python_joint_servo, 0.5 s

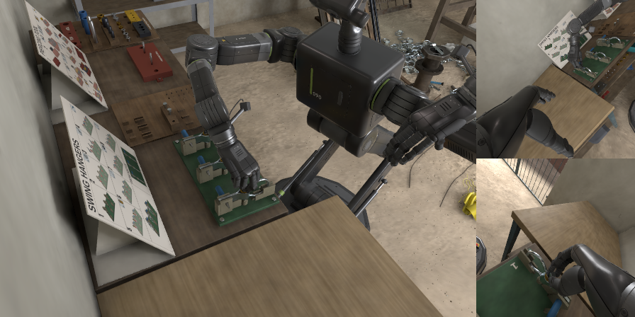R joints 109 16 -92 77 120 -63 -38, 521 61 81, 0 -1 -100, -7 100 -1, 5, tips 14 38 124, 24 59 125, 6 56 125, -10 40 61, -21 40 55. L joints 127 80 -55 108 115 -109 12, 326 366 311, 0 0 -100, -87 49 0, 96, tips 15 12 123, 21 -106 124, 4 -106 125, -13 -107 122, -28 -104 102. Torso joints 171. Base. Camera 999 546 861, -48 -52 -71, -75 67 2
right.servo_j([1.908, 0.284, -1.606, 1.345, 2.092, -1.093, -0.664])
right.gripper.move(0.005)
right.move_thumb(0.014, 0.038, 0.124)
right.move_index(0.024, 0.059, 0.125)
right.move_middle(0.006, 0.056, 0.125)
right.move_ring(-0.010, 0.040, 0.061)
right.move_little(-0.021, 0.040, 0.055)
left.servo_j([2.222, 1.404, -0.953, 1.892, 1.999, -1.897, 0.207])
left.gripper.move(0.096)
left.move_thumb(0.015, 0.012, 0.123)
left.move_index(0.021, -0.106, 0.124)
left.move_middle(0.004, -0.106, 0.125)
left.move_ring(-0.013, -0.107, 0.122)
left.move_little(-0.028, -0.104, 0.102)
torso.move(0.171)
base.move(0.000, 0.000, 0.000)

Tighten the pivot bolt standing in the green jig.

right.servo_j([2.263, 0.275, -2.010, 1.705, 1.634, -0.697, 0.678])
right.gripper.move(0.000)
right.move_thumb(0.017, 0.050, 0.119)
right.move_index(0.022, 0.051, 0.122)
right.move_middle(0.006, 0.051, 0.122)
right.move_ring(-0.010, 0.041, 0.057)
right.move_little(-0.021, 0.041, 0.053)
left.servo_j([2.223, 1.402, -0.952, 1.890, 1.998, -1.898, 0.206])
